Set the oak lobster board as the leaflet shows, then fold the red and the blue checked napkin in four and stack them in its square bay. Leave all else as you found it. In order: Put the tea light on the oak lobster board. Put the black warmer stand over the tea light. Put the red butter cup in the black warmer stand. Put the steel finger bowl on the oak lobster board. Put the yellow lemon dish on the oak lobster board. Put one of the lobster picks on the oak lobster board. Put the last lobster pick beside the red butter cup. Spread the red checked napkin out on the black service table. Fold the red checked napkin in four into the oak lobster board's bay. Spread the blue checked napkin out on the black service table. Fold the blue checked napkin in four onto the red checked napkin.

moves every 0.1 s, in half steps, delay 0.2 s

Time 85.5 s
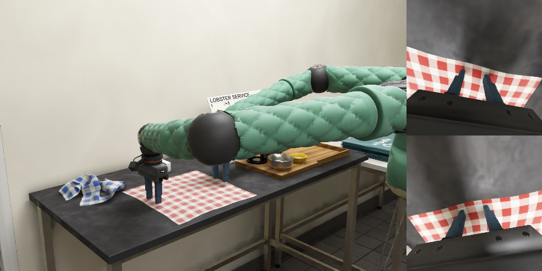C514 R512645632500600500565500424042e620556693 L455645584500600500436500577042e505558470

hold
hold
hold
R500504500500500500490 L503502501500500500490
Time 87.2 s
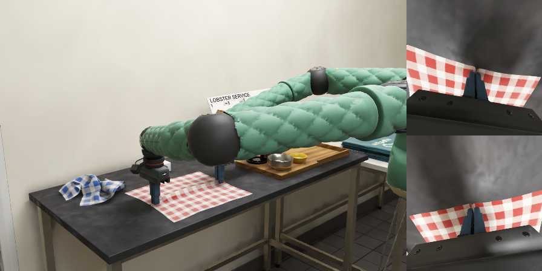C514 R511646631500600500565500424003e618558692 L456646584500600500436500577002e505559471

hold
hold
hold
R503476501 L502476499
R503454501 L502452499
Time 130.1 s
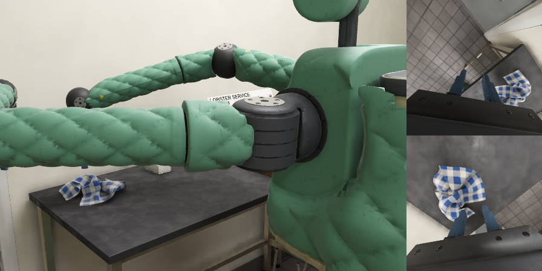C514 R398617592500600500516500401036e521531616 L352604557500600500528500596037e393548437

R499570492500498500500
R499566492
R499566494501498502500
R499556494
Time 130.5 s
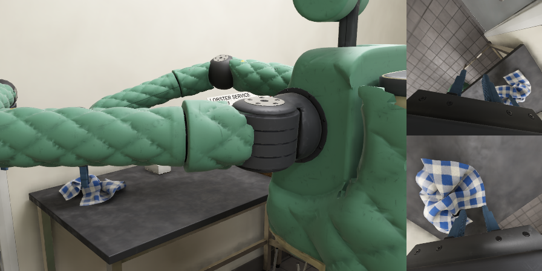C514 R397633590500600500517500401036e518540615 L352604557500600500528500596037e393548437

R502542495500498500500
R503528497
R504518498
R502506499
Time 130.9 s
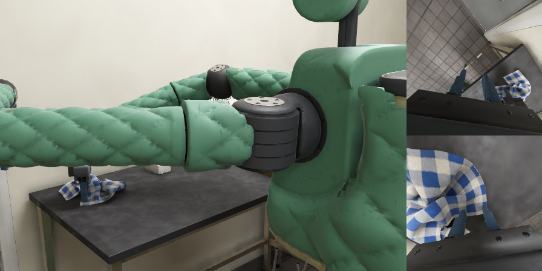C514 R396645589500600500518500402036e516548613 L352604557500600500528500596037e393548437

hold
hold
R503502501
R503502501500500500490
R502504499500500500490
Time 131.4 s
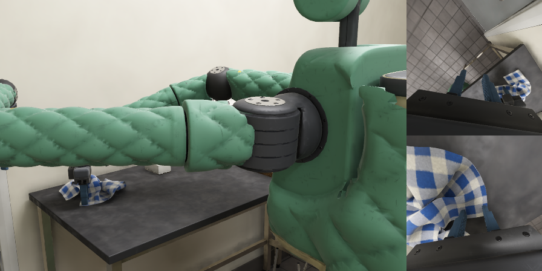C514 R396646589500600500518500402036e515550613 L352604557500600500528500596037e393548437

R502504499500500500490
R502506499500500500490
R502506499500500500490
R502506499500500500490
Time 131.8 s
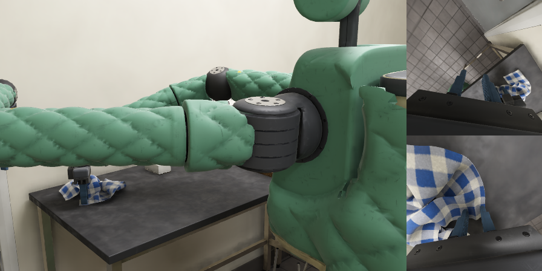C514 R396646589500600500518500402023e515550612 L352604557500600500528500596037e393548437

R502506499500500500492
R502506499500500500493
R499504498
hold
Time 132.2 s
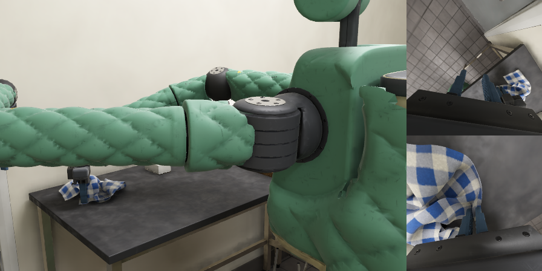C514 R395646589500600500518500402004e515550612 L352604557500600500528500596037e393548437

R502500499
R502498499
R499496498500500500495
hold
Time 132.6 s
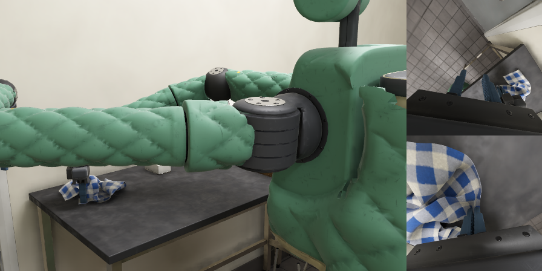C514 R395646589500600500518500402003e514550611 L352605557500600500528500596037e393548437

R504496498
hold
hold
hold
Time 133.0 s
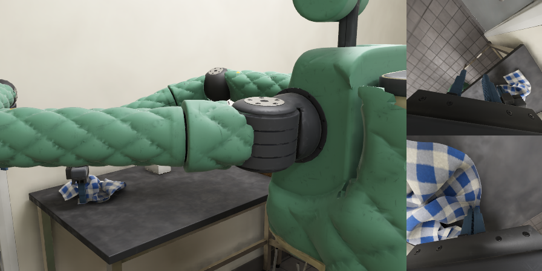C514 R395646589501600500518500402002e514550611 L352604557500600500528500596037e393548437

hold
R504494498
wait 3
R514480496499490503500
R527464492499480503500e506488508
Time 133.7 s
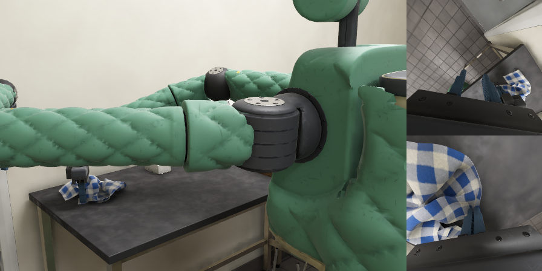C514 R395646588501600500518500402002e514550611 L352604557500600500528500596037e393548437

R535454491500476500500e511478510
R540456486500474500500
R543460487500470500500 L504496498
R545466488499468498500 L505498502
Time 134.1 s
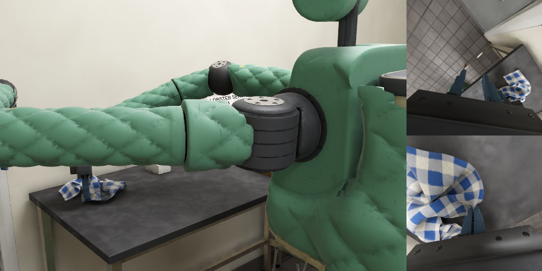C514 R399640587499600500530500404002e518544615 L352604557500600500528500596037e393548437

R544472487499466498500 L514504516
R544478487498464501500 L525514535
R547480488498460501500 L539524557
R550482489499462498500 L549532574500498500500
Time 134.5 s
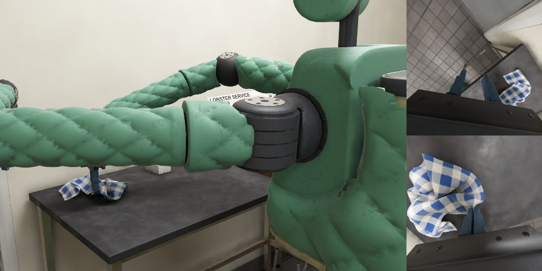C514 R408633584500600500551500414002e524538621 L353605559500600500528500596037e393548438

R551482486499462498500 L556538585e497520585
R550484484500462500500 L556540585e500516588
R552484483500460500500 L557538584501498502500e503518593
R550484484500462500500 L552534575e506522585
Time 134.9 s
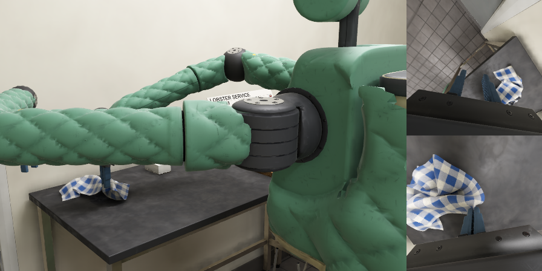C514 R418630582500600499573500432002e530535627 L362612573500600499527500596037e392551450

R544484487500466500500 L541524556
R538486487500470500500 L529516540
R523490492499482498500 L515506519
R510494498
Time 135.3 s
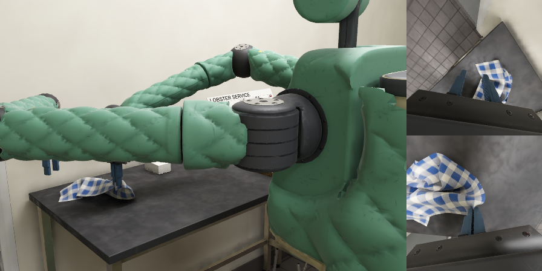C514 R427627578499600499589500455002e537532632 L372620589500600499526501597037e393553464

R504498498500500500500
hold
R503496501
hold
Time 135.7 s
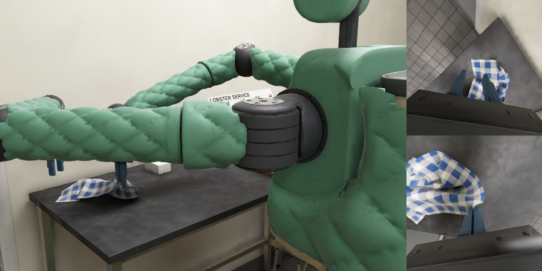C514 R430627577500600499593500462002e538532633 L373622592500600500526500597037e393554467

hold
L504494498
hold
hold
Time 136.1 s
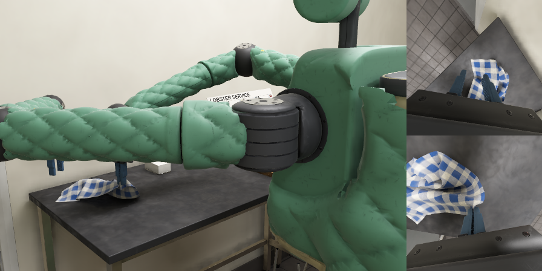C514 R430627578500600499593500462002e538531633 L374622592500600500526500597037e393554467

hold
L503514503500494500500
L505534506500486500500
L505552511500482500500
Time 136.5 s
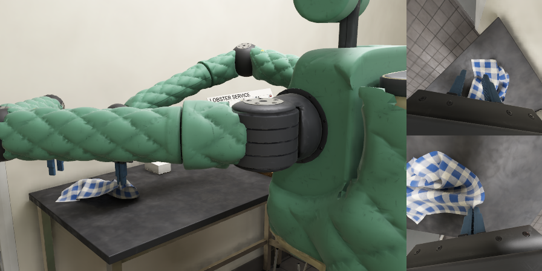C514 R430627578500600499593500462002e538531633 L374622592500600500526500597037e393554466

L507560515500480500500
L507568515500478500500e508538538
L506564513500476500500e508532538
L504550509501482502500
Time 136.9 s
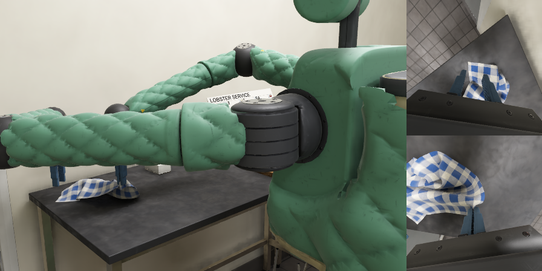C514 R430627578500600499593500462002e538531633 L374634595500600500512500599037e394559470

L505540506501488502500
L503526503500492500500
L503516501
L503506501
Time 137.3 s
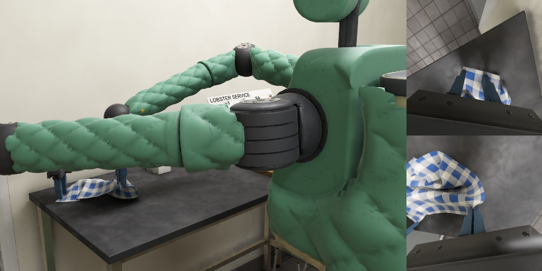C514 R430627578500600499593500462002e538531633 L374645596500600500500500600037e395564473

hold
hold
hold
hold
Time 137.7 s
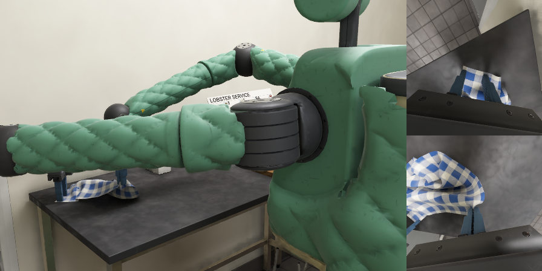C514 R430627578500600499593500462002e538531633 L374646597500600500498500600037e395565474

L504502498500502500492
L505504498
L505506498500500500490
L505506498498500501490
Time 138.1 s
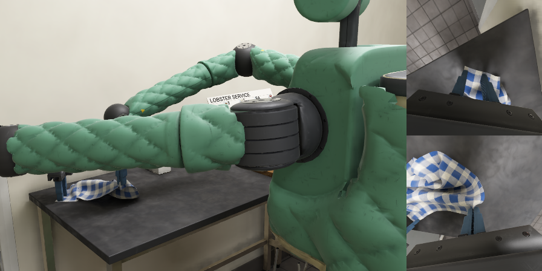C514 R430627578500600499593500462002e538531633 L375646597500600501499499600029e395565473

L507506497498500501490
hold
L505506498498500501494
L507506497498500501494
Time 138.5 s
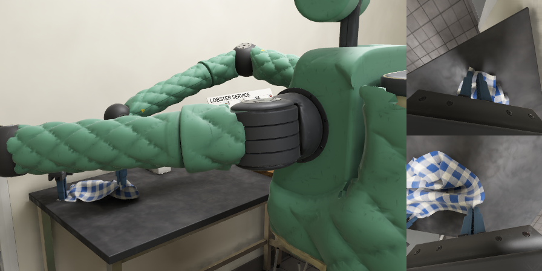C514 R430627578500600499593500462002e538531633 L375646597500600501499499600011e395565473

hold
L507504497
L507500497
L507498497
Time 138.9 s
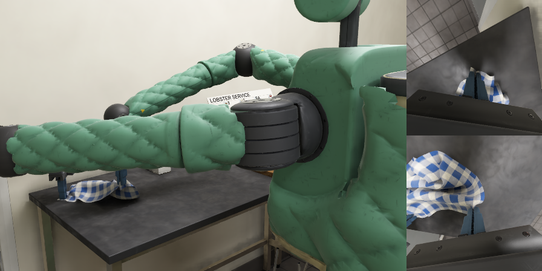C514 R430627578500600499593500462002e538531633 L375646597500600501499499600002e395565473

L507496497
L505496498
hold
hold
